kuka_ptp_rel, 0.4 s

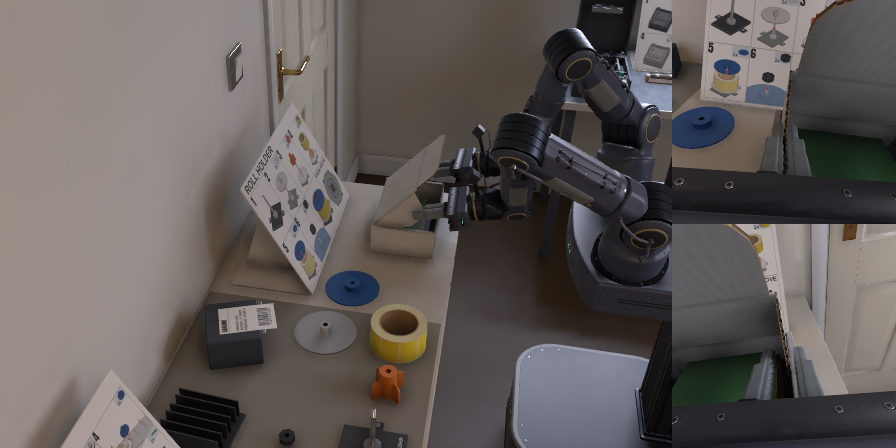R joints -52 62 -38 127 25 -60 14, 536 -94 116, 96 -2 -28, -3 -100 -4, 20. L joints 3 54 21 128 -160 82 145, 534 106 118, 96 4 -27, 5 -100 3, 2. Torso joints 476. Base. Camera 385 1613 1141, 18 -80 -57, -98 -22 0

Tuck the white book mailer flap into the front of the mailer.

R: PTP_REL {A1 -1.25, A2 -0.12, A3 0.66, A4 2.99, A5 1.20, A6 -2.50, A7 0.56}
R: GRIP(20.1)
L: PTP_REL {A1 -0.01, A2 0.00, A3 0.00, A4 0.04, A5 0.00, A6 0.06, A7 0.01}
L: GRIP(0.0)
